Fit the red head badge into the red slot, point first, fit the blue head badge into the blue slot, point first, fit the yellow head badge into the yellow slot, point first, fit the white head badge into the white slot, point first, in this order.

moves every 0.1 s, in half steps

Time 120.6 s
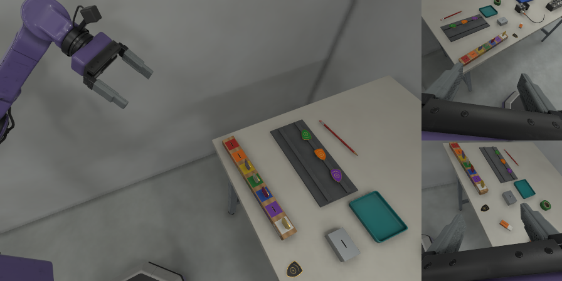C557 R529615222526559576591458501094e483584103 L451594341572562468461497408094e348608331

hold
R500504500 L500504500
R500516500e500518500 L500516500e500518500
R500536500e500536500 L500536500e500536500
R500556500e500554500 L500556500e499554499
R500570500e500562500 L500570500e497564497
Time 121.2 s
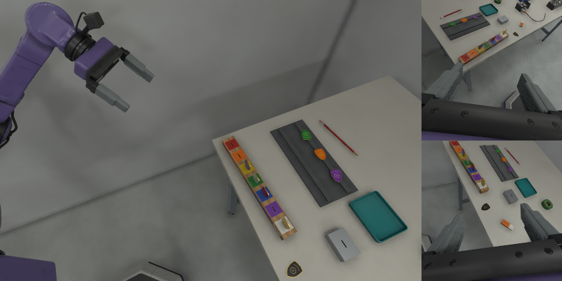C557 R529619222526559576591458501094e483587103 L451599341572562468462497408094e348611331

R500570500e500562500 L500568500e497564497
R500566500e500560500 L500566500e499564499
R500562500e500560500 L500562500e500562500
R500560500e500562500 L500562500e500562500
R500556500e500562500 L500558500e501560501
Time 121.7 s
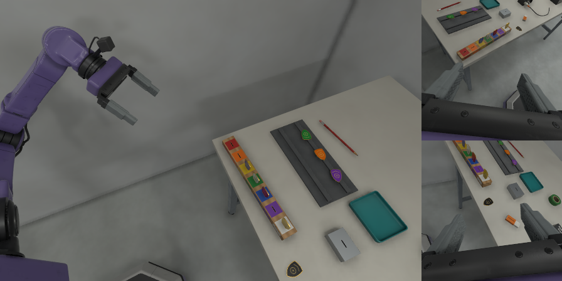C557 R529632222526559576591458501094e483599103 L451611341572562468461497408094e347623331

R500546500e500558500 L500546500e503552503
hold
hold
hold
hold
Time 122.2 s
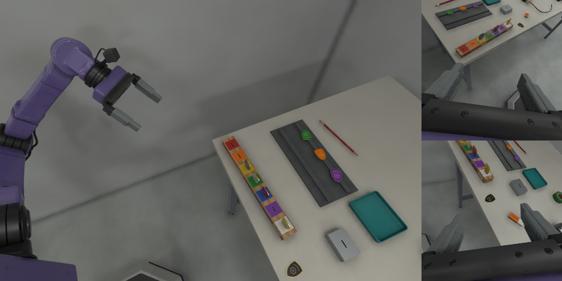C557 R529638222526559576591458501094e483606103 L451617342572562468461497408094e348630331

L503502497500500500493
L517510492501506501500
L537518481503512503494
L563528471504520504500
L585538461506524506493
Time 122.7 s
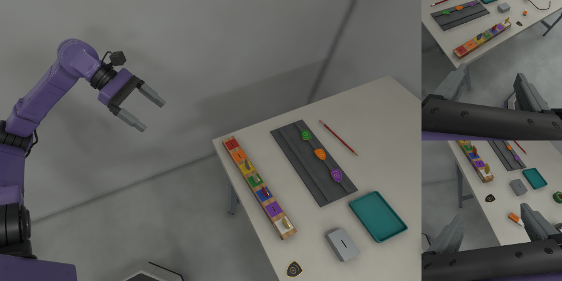C557 R529638222527559576591458501094e483606103 L455619339570563465457498410080e349627333

L602544453508528506500
L612550449508530506493
L617552447508530506500
L619554445508530506494
L620554444508530506500
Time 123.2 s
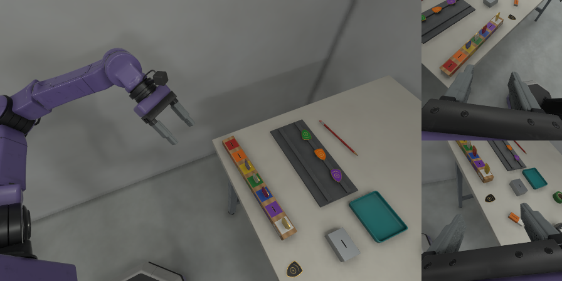C557 R529638222527559576591458501094e483606103 L475627330559568456441499420060e362608338

L622554445508530506493
L623554444508532506500
L623554444508532506493
L623554444510532505500
L623556444508532506493
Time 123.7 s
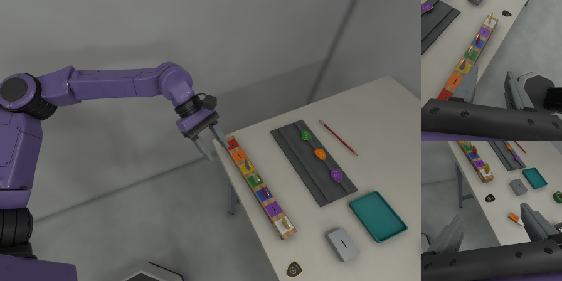C557 R529638222527559576591458501094e483606103 L497637320545573449425500433046e389594338

L623554444508530506500
L620554444508530506500
L612550446507528504500
L600544452506526503500
L582536461504522502500
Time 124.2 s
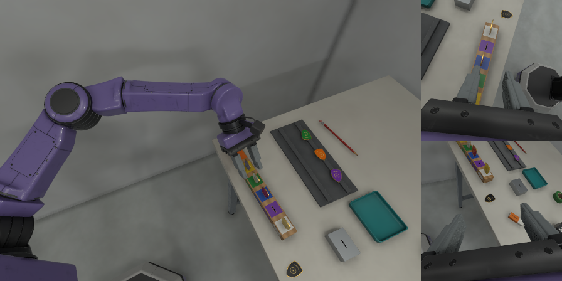C557 R529638222527559576591458501094e483606103 L519647311532578445414499449039e419595329

L562528469504516502500
L539518480503510500500
hold
hold
hold
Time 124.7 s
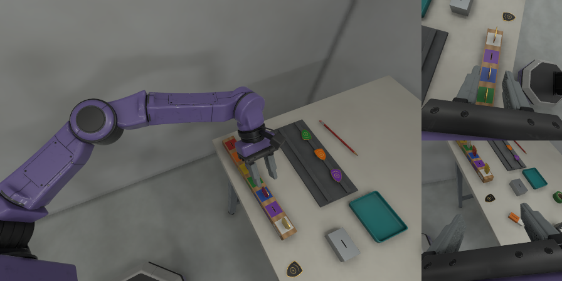C557 R529638222526559576591458501094e483606103 L527651307527579445410500456039e430599322

hold
hold
L503514497
L506530492
L507552485
L510564482
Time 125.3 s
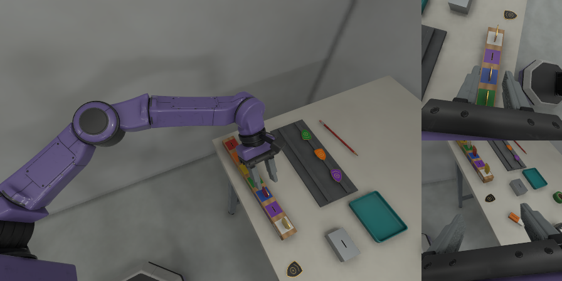C557 R529638222526559576591458501094e483606103 L528655306527579445410500456039e431601322

L509566480
L509558483
L506544486
L505532490
hold
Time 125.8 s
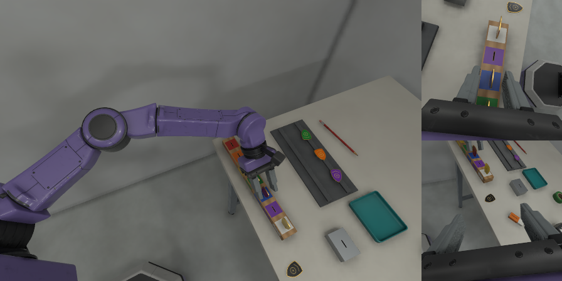C557 R529638222526559576591458501094e483606103 L529665303527579445410500456039e433605321

hold
hold
L500502500500500500460
L500500500
hold
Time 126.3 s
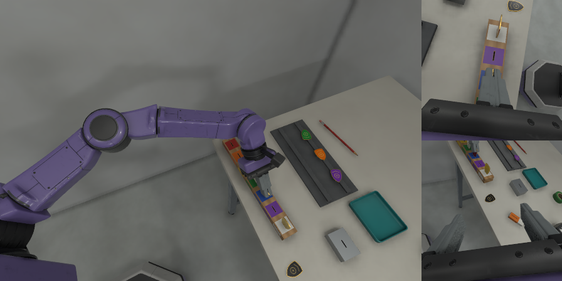C557 R529638222526559576591458501094e483606103 L529665303527579445410500456001e433606321

hold
hold
hold
L500488500
L500474503
L500454511
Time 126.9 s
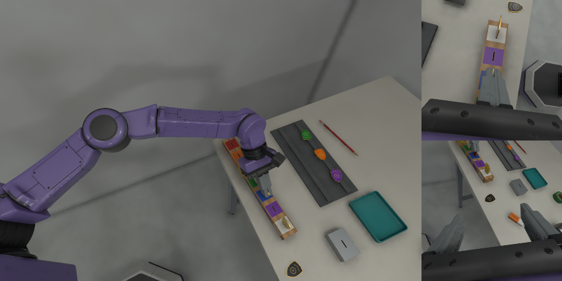C557 R529638222526559576591458501094e483606103 L530664303527579445410500456001e433606321

L498442530
L493444562
L486456596
L471472624
L455486639
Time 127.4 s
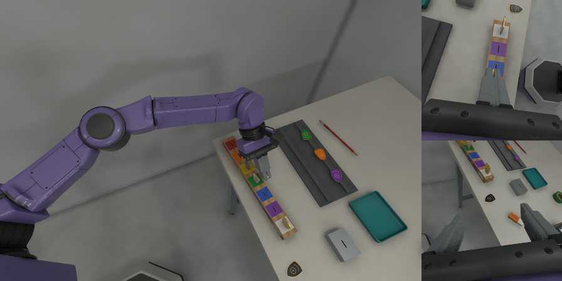C557 R529638222526559576591458501094e483606103 L528655314527579445410500456001e433604320

L433496641
L419500635
L410502624
L412506611
L427522589
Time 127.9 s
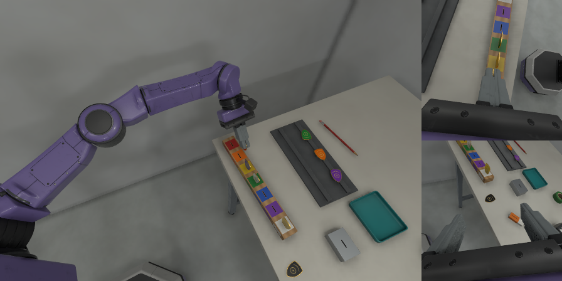C557 R529638223526559576591458501094e483606103 L514655339527579445410500456001e428607326

L447536564
L469544537
L484542518
hold
L499516501
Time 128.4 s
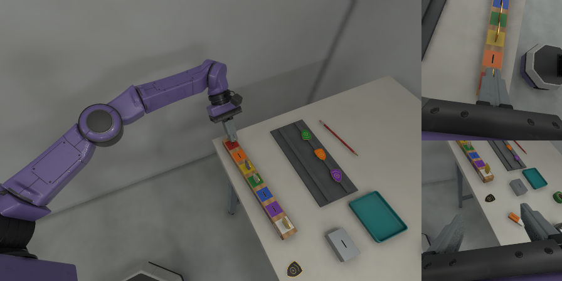C557 R529638222526559576591458501094e483606103 L507662347527579444410500456001e425610328

hold
hold
hold
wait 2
L499504499
L499506499
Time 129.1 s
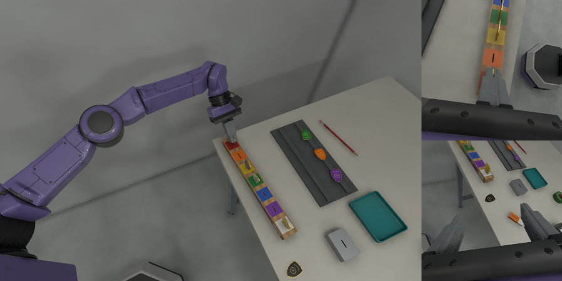C557 R529638222526559576591458501094e483606103 L507663347527579445410500456001e425611328

L500508500
L500510500
L500512500
L500512500
L500514500
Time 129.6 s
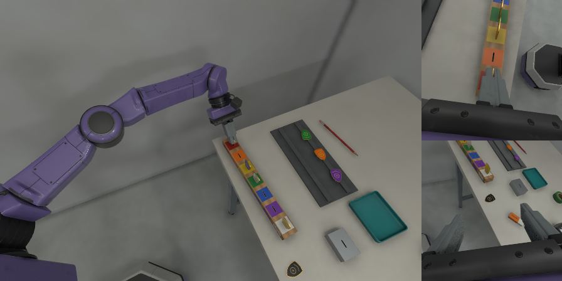C557 R529638222526559576591458501094e483606103 L507664347527579445410500456001e425612328

L499512501
hold
hold
hold
hold
L501502499500500500539
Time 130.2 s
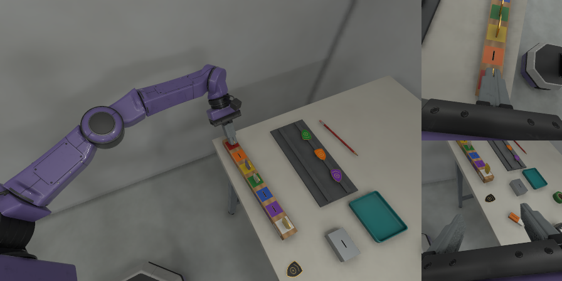C557 R529638222526559576591458501094e483606103 L507666347527579445410500456001e425612328

hold
hold
L500500500
L497484503
L496454507
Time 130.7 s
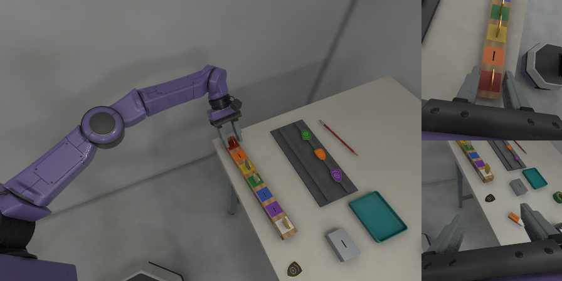C557 R529638222526559576591458501094e483606103 L507666347527579445410500456040e425612328

L506434489
L525430448e489444500
L543446412e487444498
L552470392e492454494
L548490399e497474494
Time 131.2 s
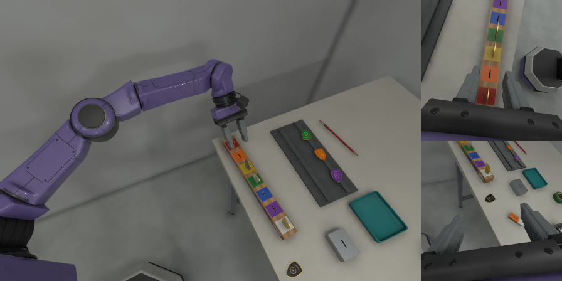C557 R529638222526559576591458501094e483606103 L512655338527579445410500456040e424604328

L540502418
L528504440
hold
L508502482
hold
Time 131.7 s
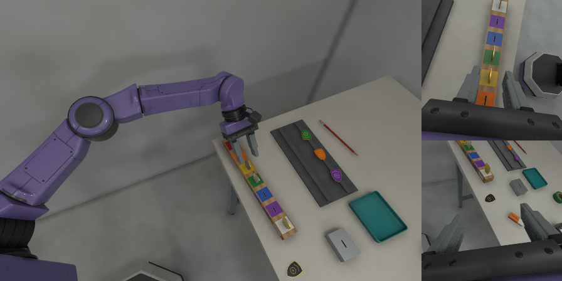C557 R529638222526559576591458501094e483606103 L517656327527579445410500456040e425603327

hold
hold
hold
L503514497
L503530494
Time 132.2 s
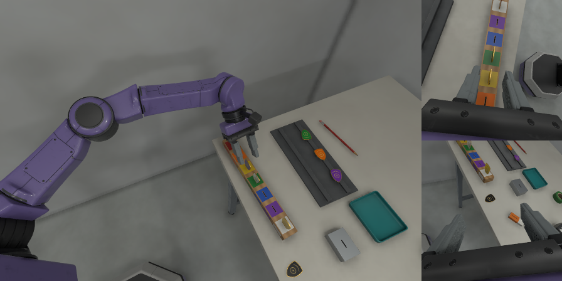C557 R529638222526559576591458501094e483606103 L518657327527579445410500456040e425603327

L506546492
L506550492
L504544493
L503532494
L502520496
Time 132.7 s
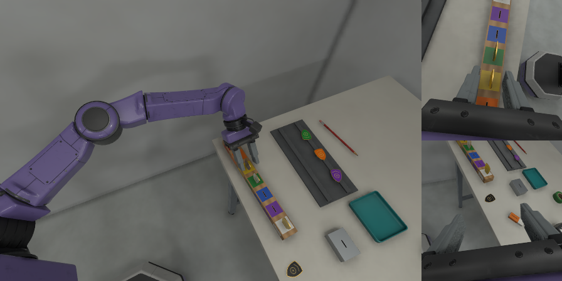C557 R529638222526559576591458501094e483606103 L518665325527579445410500456040e426606327

hold
hold
L500500500501500499460
hold
hold
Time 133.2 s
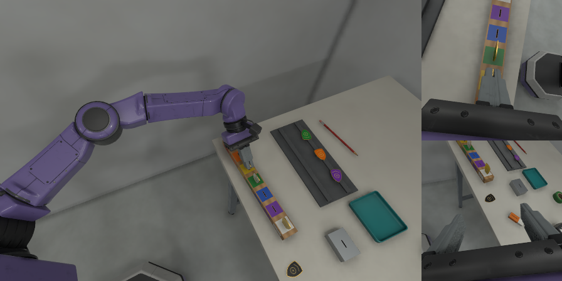C557 R529638222526559576591458501094e483606103 L519665325528579445410500456001e426607327

hold
hold
hold
L500488500
L501474499
L510456493
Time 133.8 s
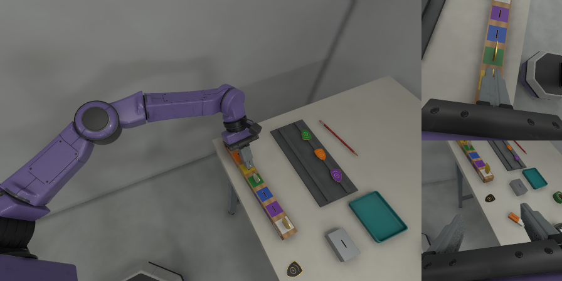C557 R529638223526559576591458501094e483606103 L519664325528579445410501456001e426606327

L522444482
L541444456
L556454428
L555474401
L544494389
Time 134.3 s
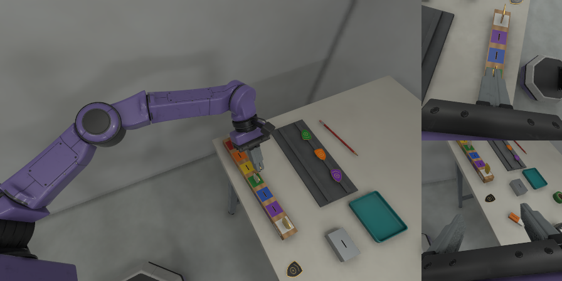C557 R529638222527559576591458501094e483606103 L526655317527579445410500456001e431603323

L529516403
L516534427
L508542456
L503540477
L502526490
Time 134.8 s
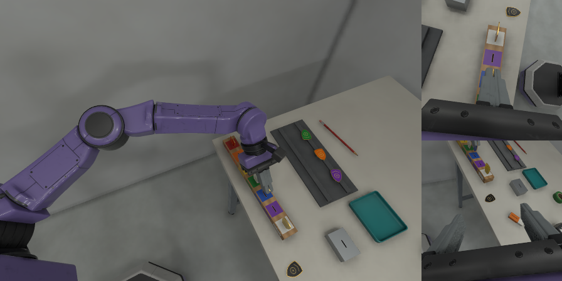C557 R529638222526559576591458501094e483606103 L529660303527579445410500456001e432604321

L500514497500500500500
hold
hold
L500500500
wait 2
L500502500
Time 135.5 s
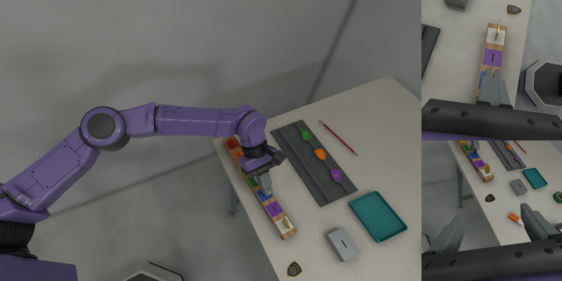C557 R529638222526559576591458501094e483606103 L530662303527579445410500456001e432605321

L500506500
L500510500
L501510501
L500510500
L500510500
